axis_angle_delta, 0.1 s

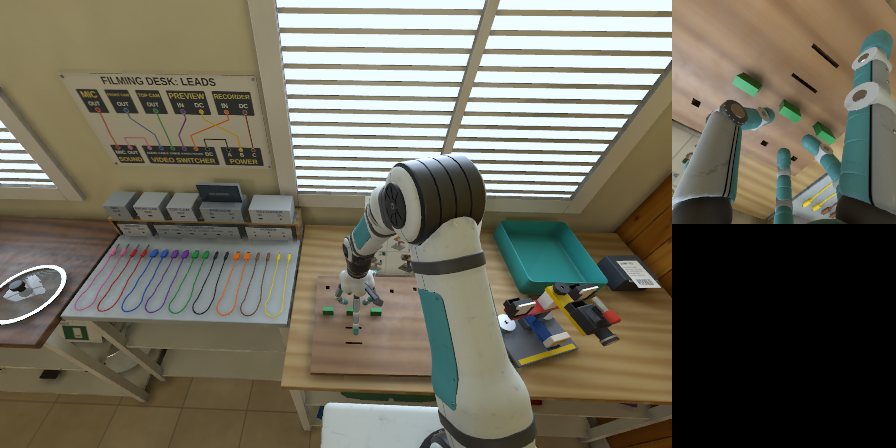R 516 147 885, 0 -1 -100, 31 95 -1, 47, tips 0 -31 147, 109 -35 133, 18 26 147, -18 25 147, -110 -36 132. Base. Camera 24 192 1720, 70 2 -71, 4 -100 0

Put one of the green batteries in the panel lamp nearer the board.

position: 0.2 0.9 -1.3; rotation: 0.42 -0.31 0.86 0.8; thumb: 0.0 0.0 0.0; index: 0.4 -0.2 -0.4; middle: 0.0 0.0 0.1; ring: 0.0 0.0 0.0; little: -0.3 -0.1 -0.3
base: 0.0 0.0 0.0
